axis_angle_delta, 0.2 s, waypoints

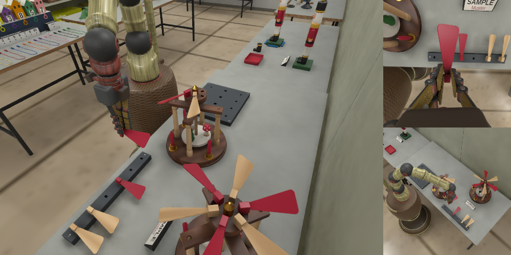R 329 -476 241, -5 -1 -100, 7 -100 0, 15. Base. Camera 814 -846 726, -38 65 -66, 87 48 -3

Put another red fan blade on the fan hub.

position: 2.2 1.4 4.6; rotation: 0.10 0.09 -0.99 0.5; gripper: 0.0
base: 0.0 0.0 0.0
